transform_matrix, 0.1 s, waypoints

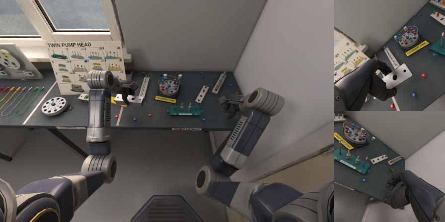R 485 -278 133, 0 0 -100, 99 -14 0, 21, tips 15 29 125, 23 65 126, 6 65 126, -10 40 66, -22 39 60. L 587 190 122, -1 0 -100, -99 16 1, 38, tips 15 -19 124, 24 -73 126, 7 -73 125, -10 -43 56, -22 -42 51. Base. Head 0 52. Camera 110 0 635, 61 0 -79, 0 -100 0
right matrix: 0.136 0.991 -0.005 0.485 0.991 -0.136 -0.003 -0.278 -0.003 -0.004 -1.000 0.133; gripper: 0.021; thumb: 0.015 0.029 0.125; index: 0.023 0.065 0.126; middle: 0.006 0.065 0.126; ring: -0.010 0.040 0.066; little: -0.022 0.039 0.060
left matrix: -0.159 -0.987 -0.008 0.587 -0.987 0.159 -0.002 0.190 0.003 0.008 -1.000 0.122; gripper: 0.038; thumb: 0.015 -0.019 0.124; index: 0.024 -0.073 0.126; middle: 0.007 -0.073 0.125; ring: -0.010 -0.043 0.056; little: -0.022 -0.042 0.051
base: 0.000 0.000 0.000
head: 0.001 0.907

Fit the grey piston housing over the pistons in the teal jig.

right matrix: 0.136 0.991 -0.004 0.485 0.991 -0.136 -0.003 -0.279 -0.003 -0.004 -1.000 0.133; index: 0.024 0.066 0.126; middle: 0.006 0.066 0.126; little: -0.021 0.039 0.059
left matrix: -0.144 -0.990 -0.008 0.590 -0.990 0.144 -0.003 0.116 0.004 0.008 -1.000 0.130; gripper: 0.024; thumb: 0.017 -0.046 0.117; index: 0.023 -0.058 0.123; middle: 0.006 -0.059 0.121; little: -0.021 -0.041 0.051
head: 0.011 0.907
